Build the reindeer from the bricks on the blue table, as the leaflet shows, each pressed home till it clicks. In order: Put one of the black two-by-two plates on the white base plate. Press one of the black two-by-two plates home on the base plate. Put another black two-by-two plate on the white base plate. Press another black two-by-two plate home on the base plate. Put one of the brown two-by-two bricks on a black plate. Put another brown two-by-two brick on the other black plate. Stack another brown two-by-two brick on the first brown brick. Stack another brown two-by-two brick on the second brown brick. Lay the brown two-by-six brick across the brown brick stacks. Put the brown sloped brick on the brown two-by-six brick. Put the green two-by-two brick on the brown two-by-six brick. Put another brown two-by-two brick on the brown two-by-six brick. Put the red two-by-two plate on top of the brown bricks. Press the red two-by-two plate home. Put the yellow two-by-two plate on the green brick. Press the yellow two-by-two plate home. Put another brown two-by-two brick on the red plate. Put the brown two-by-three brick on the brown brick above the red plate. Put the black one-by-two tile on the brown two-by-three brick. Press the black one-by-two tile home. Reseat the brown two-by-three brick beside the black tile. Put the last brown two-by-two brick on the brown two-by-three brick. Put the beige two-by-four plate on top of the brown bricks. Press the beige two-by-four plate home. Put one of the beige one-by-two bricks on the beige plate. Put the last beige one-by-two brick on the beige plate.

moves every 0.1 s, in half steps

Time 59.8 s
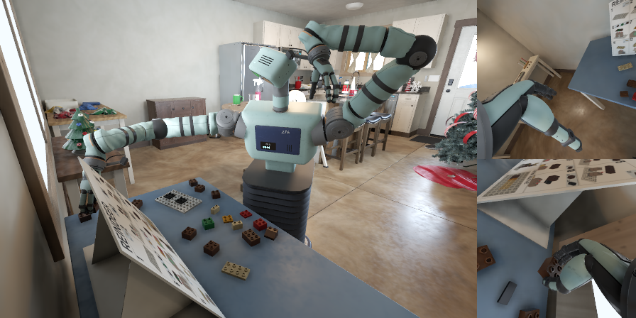C520 R386594399480598496520500402026t513521604i520559605m505559605e412552494 L561515423500600500475500597080t513510603i518411604m503410605e625484426

R516440547498534498500
R514448543498530498500
R513456535500524500500
R507474520500514500500
hold
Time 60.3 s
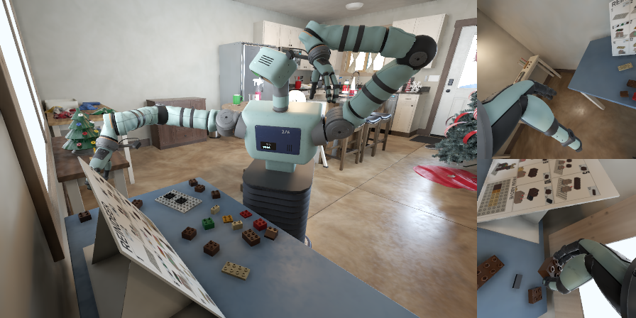C520 R390581410479598500492499400026t513521604i520559605m505559605e412540506 L561515423500600500475500597080t513510603i518411604m503410605e625484426

R502496502t502522493i498488497m500489496
R502496500502500498500t502517495i498490497m500491497
hold
R504496502500500500500
hold
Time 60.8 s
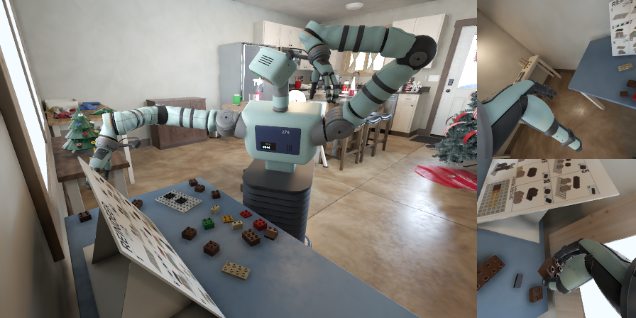C520 R390581410480598501492500400026t513520604i519559605m505559605e412540506 L561515423500600500475500597080t513510603i518411604m503410605e625484426

hold
hold
B499507496
B497518489
B496530481
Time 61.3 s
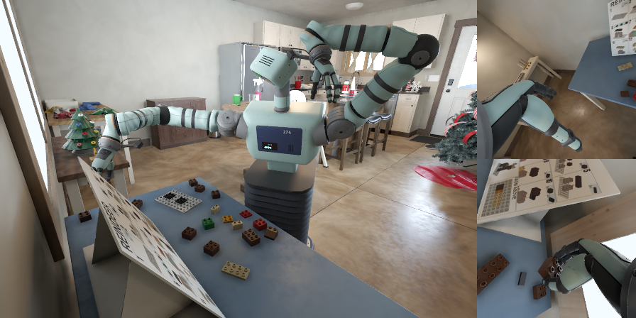C520 R391582412481598501490499400026t513520604i519559605m505559605e415540507 L561515423501600500477500597080t513510603i518411604m503410605e628484424

B495542475
B493551470
B493557466
B493561463
B493563462
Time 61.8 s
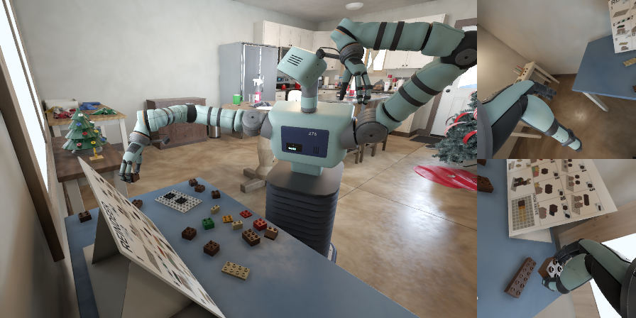C520 R409581425480598504479499402026t513520604i519559605m505559605e443540516 L580515415500600500488500599080t513510603i518411604m503410605e644484408

B493560463
B493556466
B493549471
B495540476
B496528483
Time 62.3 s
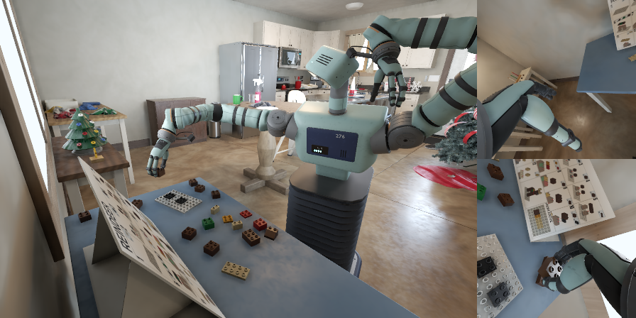C520 R428580435480598506467499406026t513520604i519559605m505559605e472540522 L596515405500600500500500600080t513510603i518411604m503410605e658484391

B498515491
Rt500517495i500491498
hold
hold
hold
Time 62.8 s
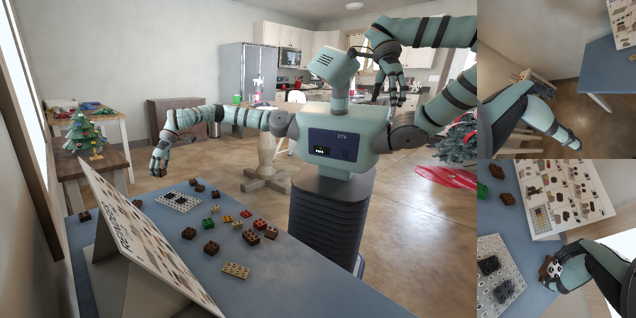C520 R429582437481598506465499406026t512520604i520559605m505559605e476540523 L597515404500600500502500600080t513510603i518411604m503410605e660484389

hold
hold
hold
hold
R505520512500506500500
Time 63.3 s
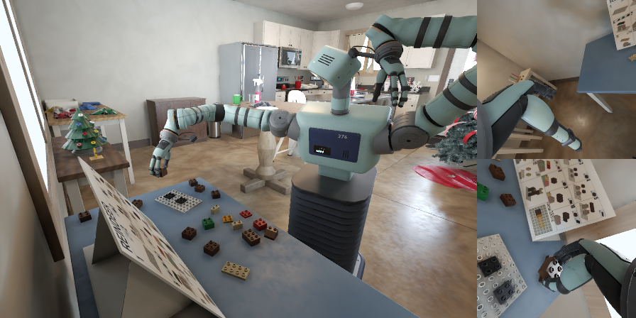C520 R429582437481598506465499406026t512520604i520559605m505559605e476540523 L597515404500600500502500600080t513510603i518411604m503410605e660484389

R511546522500514500500
R513570533500522500500
R514582539500526500500t502519495i499490498
R513576533500522500500
R509558522500516502500t502522493i498489497m500489496
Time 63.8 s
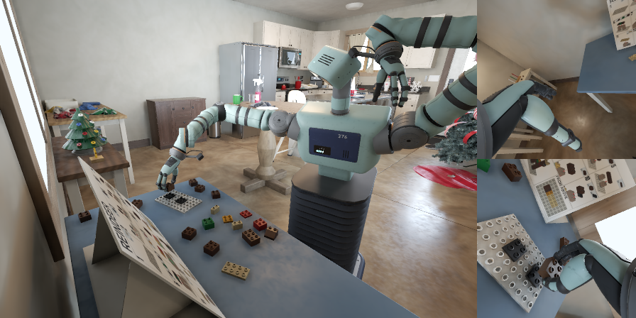C520 R432602445483598510447499415026t512520604i520559605m505559605e478540528 L597515404500600500502500600080t513510603i518411604m503410605e660484389

R505530512t502520494i498490497m500490496
R504506504500502500500t502518495i499491498m500491497
hold
hold
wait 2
R500498500
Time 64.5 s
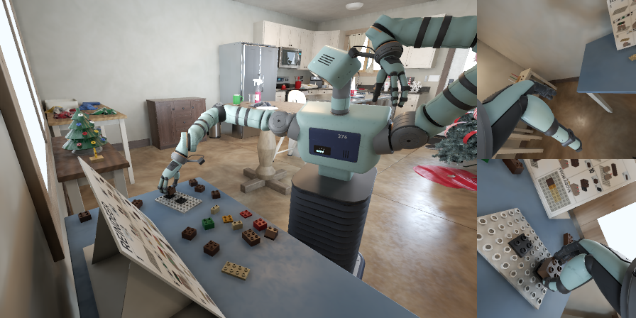C520 R432605446483598510445499416027t513520604i520559605m506559605e478541528 L597515404500600500502500600080t513510603i518411604m503410605e660484389

R498502500498502500500
R500502500
R502502500
R502500500
R502500500
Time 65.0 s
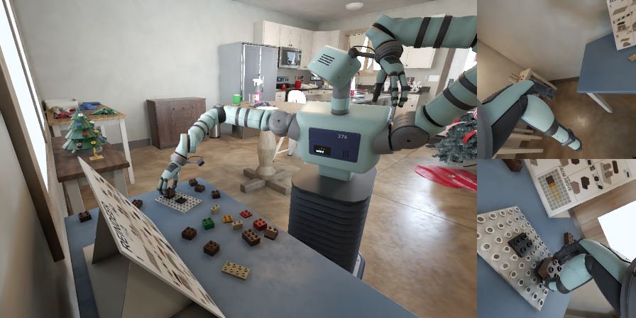C520 R432606446483598510445499417027t513520604i520559605m506559605e477542528 L597515404500600500502500600080t513510603i518411604m503410605e660484389

R502500500
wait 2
R504498502
R504500502t503519495
R502500500t503522493i499489497m499489496
Rt503524492i498488497m499488496
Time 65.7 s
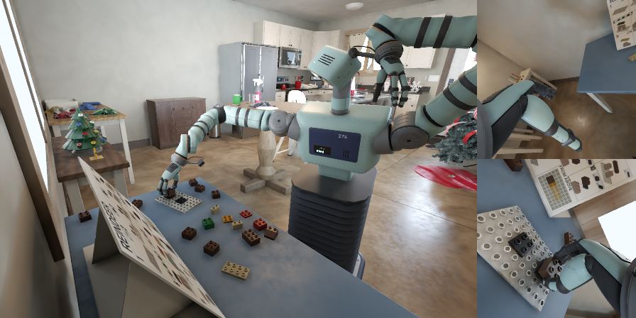C520 R432606446483598510445499417026t513520604i520559605m506559605e477542528 L597515404500600500502500600080t513510603i518411604m503410605e660484389

Rt503526491i498487496m499488495
hold
hold
R502502502500500502500
R504508502
R502510500
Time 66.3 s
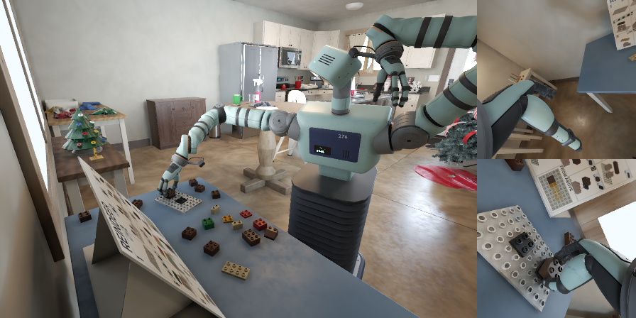C520 R432607446482598510445498417026t512520604i519559605m505559604e477542528 L598515404500600500502500600080t513510603i518411604m503410605e660484389

R502512500502498500500
R502514502
R502514502500500500500
hold
hold
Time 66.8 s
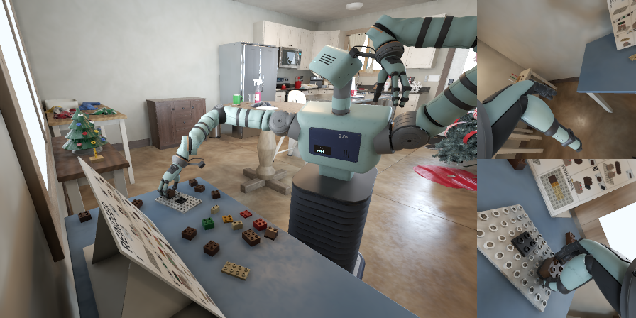C520 R432608446481598510445498416026t512521604i519559605m505559604e477543528 L598515404500600500502500600080t513510603i518411604m503410605e660484388

R500504502
R502498502
R502498502
R502498502
hold
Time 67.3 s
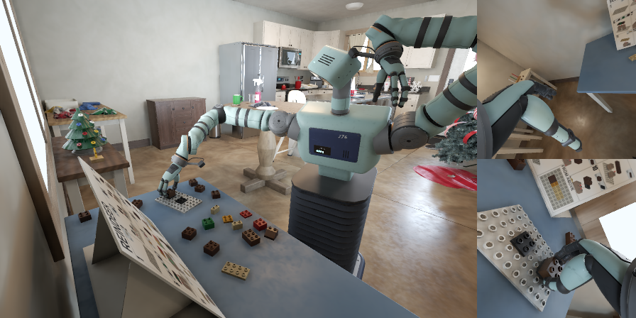C520 R432607446482598510445498416026t512521604i519559605m505559604e477543528 L597515404500600500502500600080t513510603i518411604m503410605e660484389

hold
Rt503519494i500490498m500491497
Rt501507498i500497499m500497499
Rt500499500i500501500m500501500
Rt500499500i499501500m500501500
Rt500498500i499501500m500501500
Rt500498500i500502500m500502500
Rt500497500i500503500m500503500
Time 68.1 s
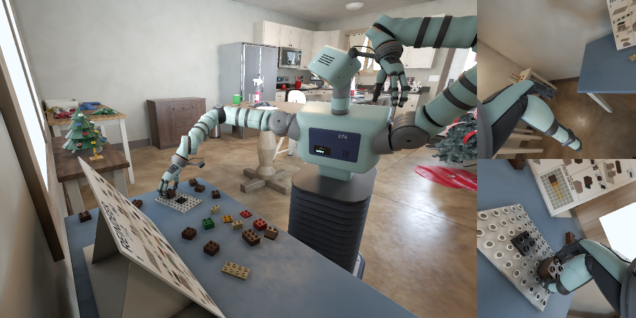C520 R432608446482598510445498416032t512518604i519562605m505562605e477543528 L597515404500600500502500600080t513510603i518411604m503410605e660484389

R502496500i500503500
R502492500t500496500i500503500m500503500
R504476502t500495500i501502500 L504498500
R512458505500498498500t500496500i501502500
R535450518498494494500
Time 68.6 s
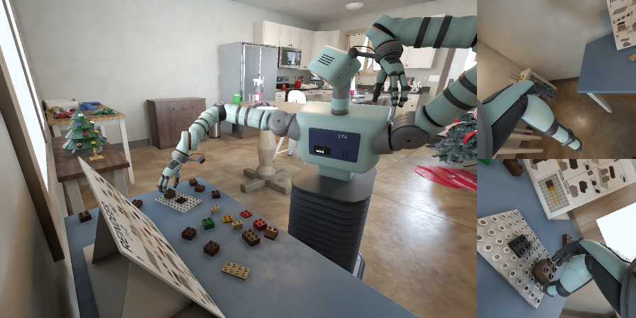C520 R434602447483598509446499416041t512512604i520566605m505566605e478540529 L597515404500600500502500600080t513510603i518411604m503410605e660484389

R559454533494490490500m500501500
R574468541493486486500
R582484546495484484500
R582498546495486484500
R578512543495486484500
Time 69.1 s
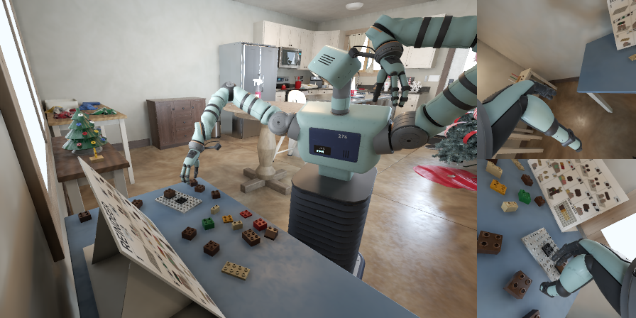C520 R452597457493600503456500410042t512512604i520566605m505566605e489517536 L598515404500600500502500600080t513510603i518411604m503410605e660484389

R555526530495488488500
R529532515496492492500
R514522507
hold
R504498502
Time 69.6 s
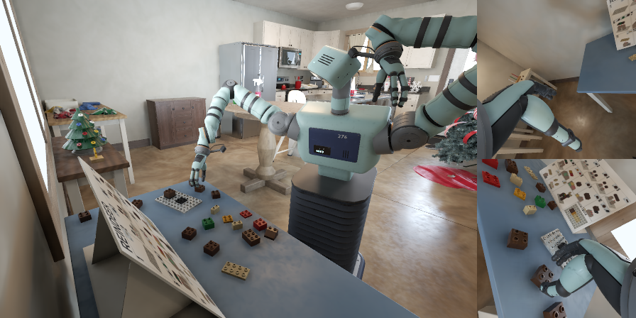C520 R460603461499600500462500408042t512512604i520566605m505566605e491514536 L597515404500600500502500600080t513510603i518411604m503410605e660484389

hold
R502498502
R498502504
R496506504500500498500
R498516504
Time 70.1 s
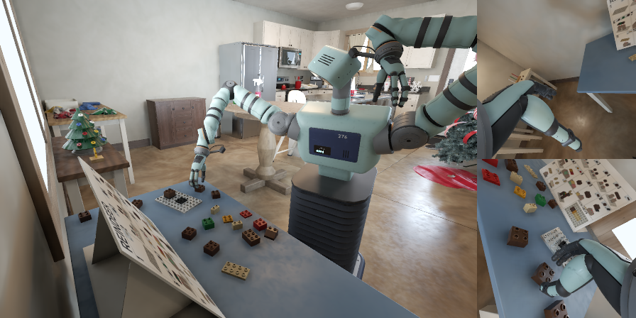C520 R459605461500600500462500408042t512512604i520566605m505566605e490515536 L597515404500600500502500600080t513510603i518411604m503410605e660484389

R502524502t500502500i500499500m500499500
R502524500t501505500i500498500
R502518500t500501500i500499500
R502508502
hold
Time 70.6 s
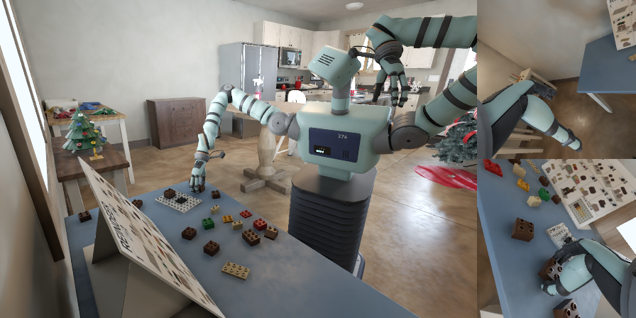C520 R459610462500600500462500408039t512513604i520565605m505566605e488519536 L597515404500600500502500600080t513510603i518411604m503410605e660484389

hold
Rt500502500i500498500m500498500
Rt500505500i500495500m500496500
hold
Ri500496500m500496500
Rt500503500i500496500m500496500
Rt500503500i500496500
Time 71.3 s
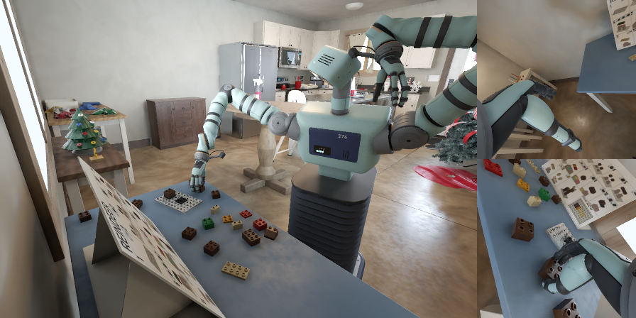C520 R459610462500600500462500408030t512517604i520559605m505560605e488519536 L597515404500600500502500600080t513510603i518411604m503410605e660484389

Rt500499500i500501500m500496500
Rt501505500i500498500m500499500
Rt501515496i499493498m500495498
Rt502525493i499488497m500491497
Rt502526491i498487496m500489495
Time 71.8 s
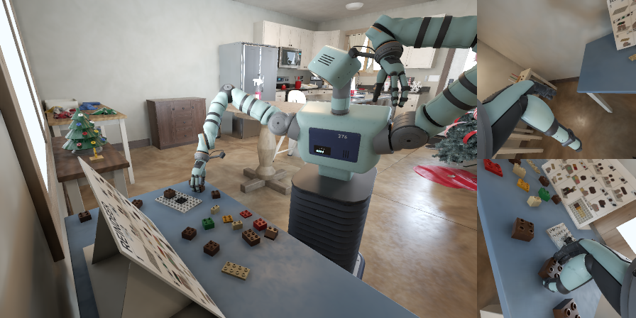C520 R459610462500600500462500408026t512520604i520559605m506559605e488519536 L597515404500600500502500600080t513510603i518411604m503410605e660484389

Rt503526491i498486496m499487495
hold
Rm499487496
hold
R502492500
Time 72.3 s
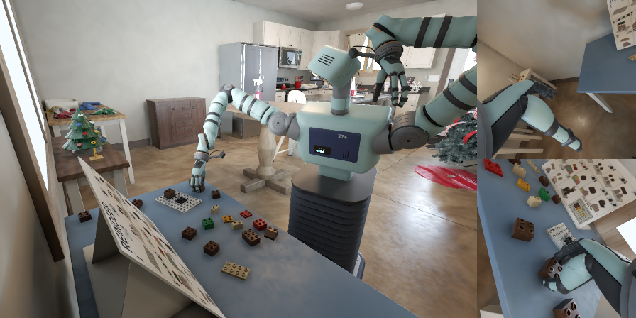C520 R459610462500600500462500408026t513520604i519558605m505558605e488519536 L597515404500600500502500600080t513510603i518411604m503410605e660484389

R500474496
R497454488500504502500
R482454461500510500500
R465466432498516500500
R454484416498518500500
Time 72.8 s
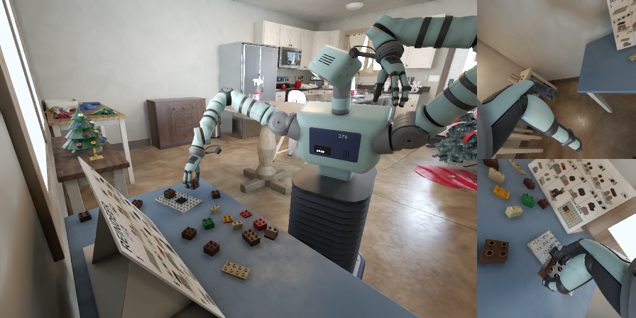C520 R453602451500600500454500411026t513520604i519558605m505558605e486522535 L598515404500600500502500600080t513510603i518411604m503410605e660484389

R452498414498518500500
R463508430498514500500e460592456
R478512453498510502500
R491506476t501525491
R500500494500502502500
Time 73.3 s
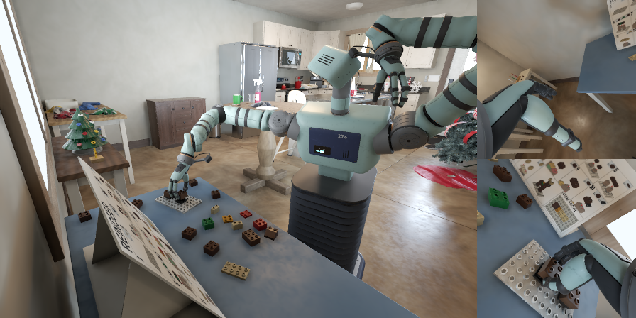C520 R445604437501600499446500416026t512520604i519558605m505558605e477542527 L597515404500600500502500600080t513510603i518411604m503410605e660484388

hold
hold
R502502500498500504500
R502506500
R502506502498502502500
